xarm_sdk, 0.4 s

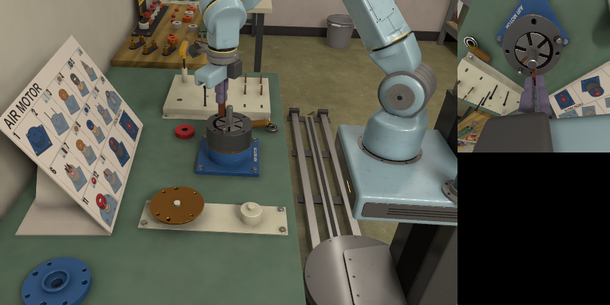R 511 103 139, 0 0 -100, 48 88 0, 4. Base. Camera 447 932 574, 4 -81 -58, -100 -7 2
arm.set_servo_cartesian([510.7, 102.7, 139.1, 179.9, -0.3, 151.2])
arm.set_gripper_position(43)
base.move(0.0, 0.0, 0.0)

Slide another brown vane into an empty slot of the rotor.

arm.set_servo_cartesian([510.5, 103.0, 134.8, 179.8, -0.2, 151.1])
arm.set_gripper_position(0)
base.move(0.0, -0.2, 0.0)
